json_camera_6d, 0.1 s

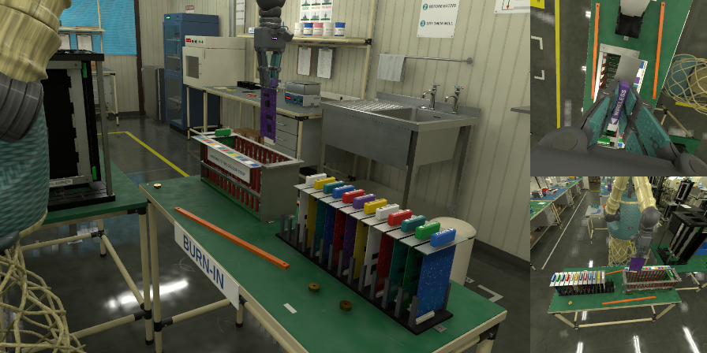R 11 -285 1228, -2 95 30, -89 12 -44, 12. Base. Camera 538, 4 -95 -32
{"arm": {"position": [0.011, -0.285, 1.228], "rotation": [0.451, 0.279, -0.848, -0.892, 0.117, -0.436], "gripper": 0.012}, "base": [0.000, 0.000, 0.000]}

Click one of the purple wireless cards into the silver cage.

{"arm": {"position": [-0.015, -0.300, 1.270], "rotation": [0.719, 0.234, -0.655, -0.695, 0.204, -0.689], "gripper": 0.000}, "base": [0.000, 0.000, 0.000]}
